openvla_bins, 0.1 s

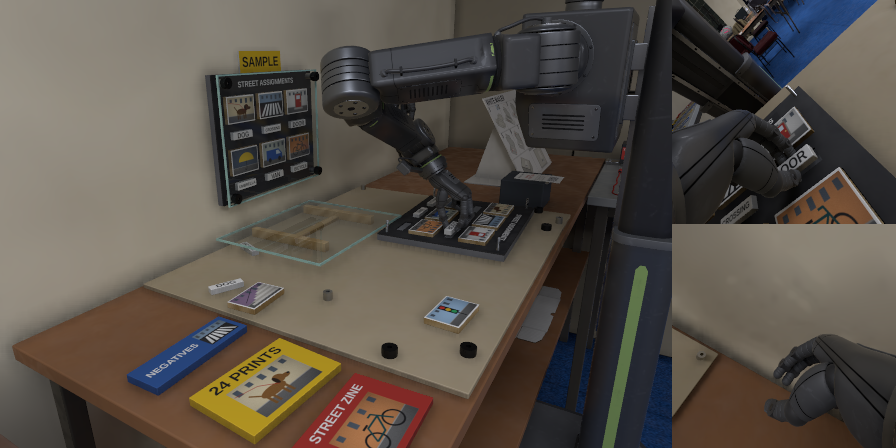R 203 -305 1471, 2 95 32, -73 -21 65, 24, tips 13 21 104, 20 57 105, 6 58 105, -8 34 55, -18 33 50. L 250 2 1053, 3 95 32, -86 -14 48, 12, tips 13 -27 104, 20 -51 105, 6 -51 105, -9 -35 47, -18 -35 43. Base. Camera 394, -2 -95 -32

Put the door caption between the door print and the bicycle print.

128 128 128 128 128 128 76 128 128 128 128 128 128 128 128 128 128 128 128 128 128 128 128 130 129 128 126 127 0 128 128 128 128 128 128 128 128 128 128 128 128 128 128 128 128 128 128
